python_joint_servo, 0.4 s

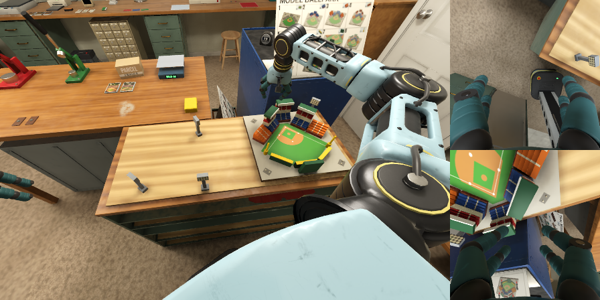R joints 82 75 -78 83 74 -83 -39, 520 -528 175, 21 -20 -96, 69 73 0, 50, tips 19 -33 131, 19 34 131, -19 33 131, -19 -33 131. L joints 72 58 -50 101 -95 115 -51, 467 306 248, 0 0 -100, 0 -100 0, 112, tips 19 66 131, 19 -66 131, -19 -66 131, -19 66 131. Torso joints 687. Base. Head -32 53. Camera 116 -40 579, 51 -32 -80, -53 -85 0
right.servo_j([1.424, 1.313, -1.353, 1.450, 1.292, -1.453, -0.680])
right.gripper.move(0.050)
right.move_thumb(0.019, -0.033, 0.131)
right.move_index(0.019, 0.034, 0.131)
right.move_middle(-0.019, 0.033, 0.131)
right.move_ring(-0.019, -0.033, 0.131)
left.servo_j([1.251, 1.013, -0.874, 1.767, -1.665, 2.014, -0.897])
left.gripper.move(0.112)
left.move_thumb(0.019, 0.066, 0.131)
left.move_index(0.019, -0.066, 0.131)
left.move_middle(-0.019, -0.066, 0.131)
left.move_ring(-0.019, 0.066, 0.131)
torso.move(0.687)
base.move(0.000, 0.000, 0.000)
head.move(-0.560, 0.918)

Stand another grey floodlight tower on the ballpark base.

right.servo_j([1.436, 1.076, -1.353, 1.466, 1.316, -1.483, -0.784])
right.move_thumb(0.019, -0.033, 0.132)
right.move_index(0.019, 0.033, 0.131)
left.servo_j([1.251, 1.013, -0.873, 1.767, -1.664, 2.014, -0.897])
head.move(-0.558, 0.919)
